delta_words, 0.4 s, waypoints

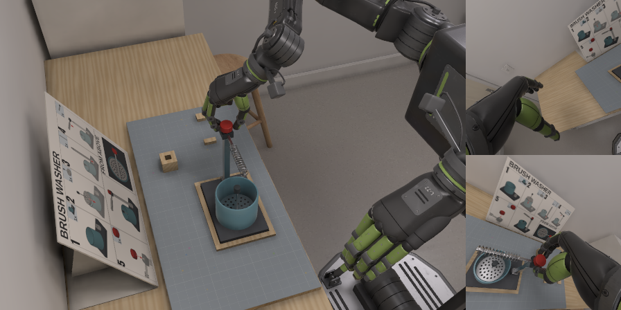R -11 753 764, -3 100 0, -100 -3 -3, 26, tips 18 25 124, 24 67 126, 6 65 125, -10 41 58, -22 41 53. L 220 609 374, 0 100 0, 93 0 38, 96, tips 15 12 123, 21 -106 124, 4 -106 125, -13 -107 122, -28 -104 102. Camera 1010, 0 75 67, 100 0 0

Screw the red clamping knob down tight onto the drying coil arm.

R up 11 tipaway 0 open 20t498491500i500511500m500513500r500500503l501498504 L right 0
